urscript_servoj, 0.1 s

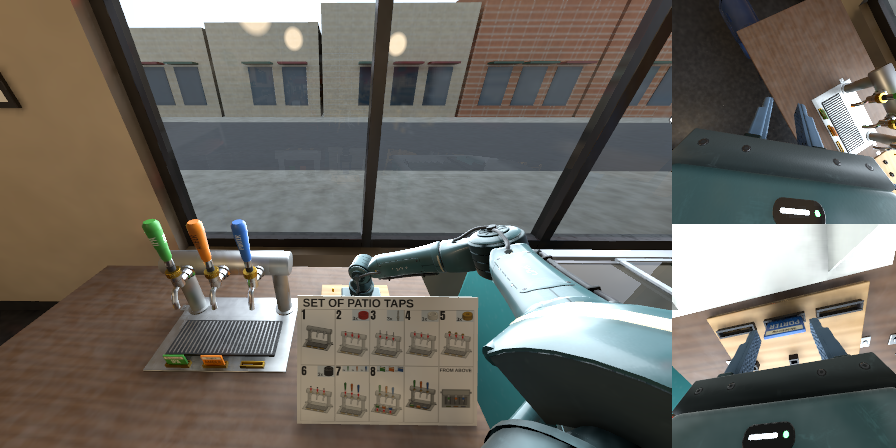R joints 71 52 -104 83 -99 61 -115, 463 -328 65, -1 0 -100, 50 87 -1, 69. L joints 115 73 -95 108 -104 87 53, 499 402 456, 51 19 -84, 33 -94 -1, 32. Torso joints 483. Base. Head -29 30. Camera 108 -44 675, 75 -42 -51, -49 -87 0
servoj([1.2354, 0.9044, -1.8122, 1.4483, -1.7311, 1.0625, -2.0072]) # right
rq_move(95) # right
servoj([2.0151, 1.2689, -1.6592, 1.8836, -1.8111, 1.5142, 0.9266]) # left
rq_move(182) # left
set_torso([0.483])
set_base([0.000, 0.000, 0.0000])
set_head([-0.5148, 0.5307])

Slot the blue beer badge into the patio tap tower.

servoj([1.2192, 0.8918, -1.8125, 1.4255, -1.7325, 1.0468, -2.0147]) # right
set_base([0.000, 0.000, 0.0002])
